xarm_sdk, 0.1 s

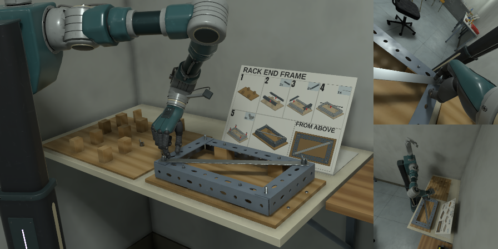R 138 -362 79, -1 0 -100, -89 45 1, 17, tips 15 22 124, 15 66 124, 6 43 74, -10 40 66, -21 39 59. Base. Camera -1123 -646 633, 92 17 -34, 15 -99 -7
arm.set_servo_cartesian([138.4, -362.0, 79.4, 179.7, -0.2, -116.9])
arm.set_gripper_position(150)
arm.move_thumb(15.2, 22.4, 123.9)
arm.move_index(15.1, 65.6, 124.3)
arm.move_middle(6.3, 43.1, 74.0)
arm.move_ring(-9.5, 39.8, 66.2)
arm.move_little(-21.4, 38.8, 59.4)
base.move(0.0, 0.0, 0.0)

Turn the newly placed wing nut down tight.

arm.set_servo_cartesian([129.0, -342.3, 79.0, 179.6, -0.3, -116.7])
arm.set_gripper_position(163)
arm.move_thumb(15.3, 22.5, 123.9)
arm.move_index(15.1, 69.7, 125.3)
arm.move_middle(6.2, 43.2, 74.3)
arm.move_ring(-9.5, 39.8, 66.4)
arm.move_little(-21.2, 38.8, 59.4)
base.move(-0.1, -0.2, -0.1)
